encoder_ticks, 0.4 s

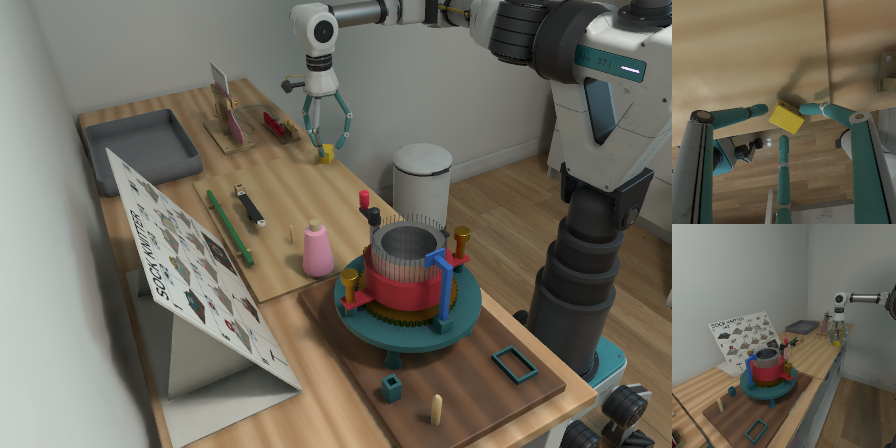R joints 109 114 -101 108 -95 92 -49, 291 -569 49, 0 0 -100, -72 -69 0, 51, tips 0 -32 200, 28 16 200, -27 16 200. Torso joints 259. Base. Camera 863 452 648, -41 -70 -58, -85 53 -5
3286,3340,904,3282,971,3096,1496,51,0,-32,200,28,16,200,-27,16,200,259,0,0,2048

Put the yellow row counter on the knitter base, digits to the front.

3276,3342,884,3283,962,3064,1492,51,0,-32,200,28,16,200,-27,16,199,259,0,0,2048
